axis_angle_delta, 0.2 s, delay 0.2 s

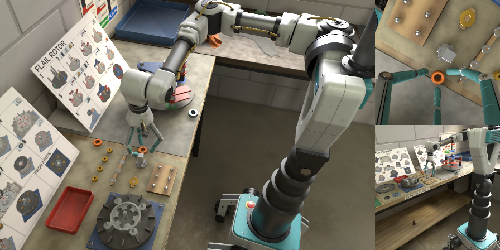R 543 109 817, 0 0 -100, 99 12 0, 45, tips 0 -29 199, 25 15 199, -25 14 199. Base. Camera 234 673 1624, 18 -66 -73, -95 -31 5

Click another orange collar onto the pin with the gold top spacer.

position: 0.0 0.0 -0.1; gripper: 2.3; thumb: 0.0 1.2 0.0; index: -1.1 -0.7 0.0; middle: 1.0 -0.5 0.0
base: 0.0 0.0 0.0
